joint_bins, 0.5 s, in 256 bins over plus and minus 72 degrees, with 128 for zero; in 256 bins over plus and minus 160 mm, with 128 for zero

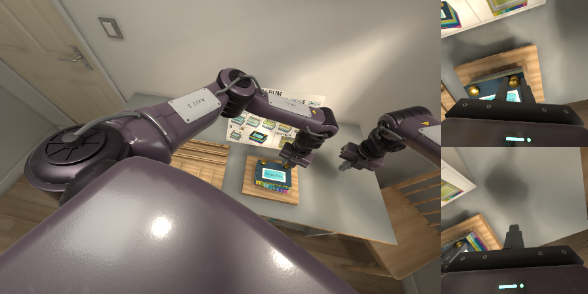R joints 91 13 -124 49 -63 22 125, 627 -175 161, 0 0 -100, 12 -99 0, 0. L joints 79 2 -107 58 -69 0 154, 531 3 109, 0 0 -100, 11 -99 0, 25. Torso joints 858. Base. Head 39 58. Camera 111 42 754, 41 33 -85, 62 -78 0

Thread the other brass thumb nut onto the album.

129 128 128 129 128 128 128 0 140 124 107 134 141 145 47 0 126 128 128 128 128 128
